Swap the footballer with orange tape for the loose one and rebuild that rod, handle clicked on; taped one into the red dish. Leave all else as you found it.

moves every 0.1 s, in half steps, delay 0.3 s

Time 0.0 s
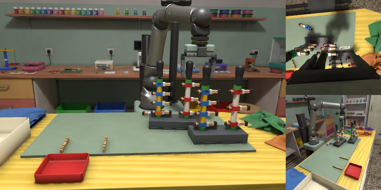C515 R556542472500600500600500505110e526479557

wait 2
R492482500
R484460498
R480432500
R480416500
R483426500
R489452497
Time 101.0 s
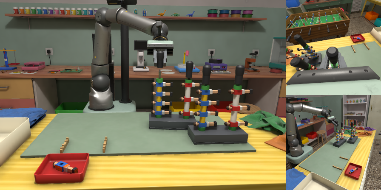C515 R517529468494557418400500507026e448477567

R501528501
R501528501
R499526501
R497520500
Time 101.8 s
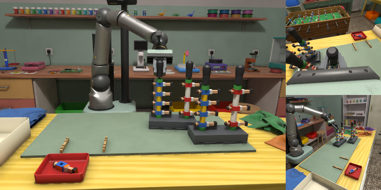C515 R517538468494557418400500507026e449477565

R500518497
R500508497
R500498497
R500488497
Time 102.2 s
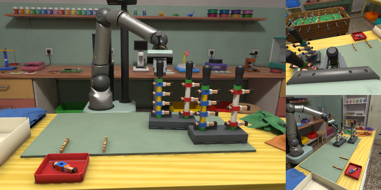C515 R517539469494556417400500507026e450477565

R499484499
hold
hold
hold
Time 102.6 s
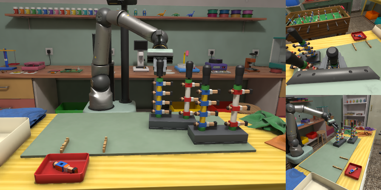C515 R517537468494557418400500507026e449477565

R501502501
R501506501
R500510500
R499508501
R499504501
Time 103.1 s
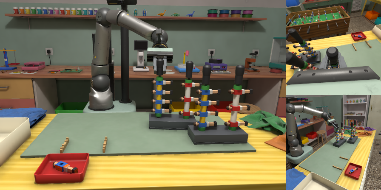C515 R517537468494557418400500507026e449477565

R500502500
R500500500
hold
R500500500500500500530
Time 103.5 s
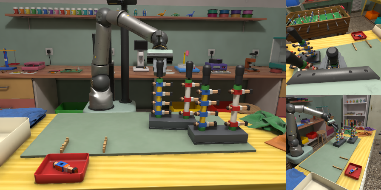C515 R517538468494557418400500507026e449477565

hold
hold
hold
R500500503
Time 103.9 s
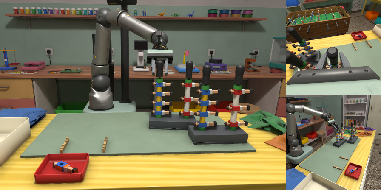C515 R517538468494557418400500507054e449477565

R501496516
R501490533500500500540
R504482558500500500540
R505478576500500500540
R506476586500500500518
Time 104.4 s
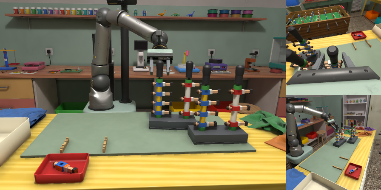C515 R517538471494557418400500507056e449477566

R505478585
R504484567
R502490542
R503496520
